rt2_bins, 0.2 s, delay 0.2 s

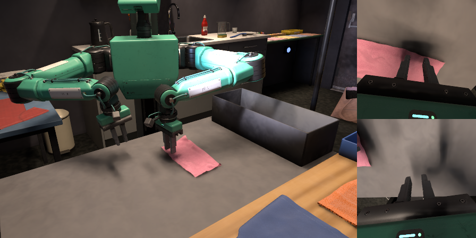R 541 -100 72, -8 14 -99, 47 -87 -17, 22. L 557 81 34, -2 4 -100, -85 -53 0, 28. Base. Camera 1437 32 534, -91 9 -40, 10 99 -2

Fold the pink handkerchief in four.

0 128 128 128 128 128 128 204 128 128 128 128 128 127 190 128 128 128
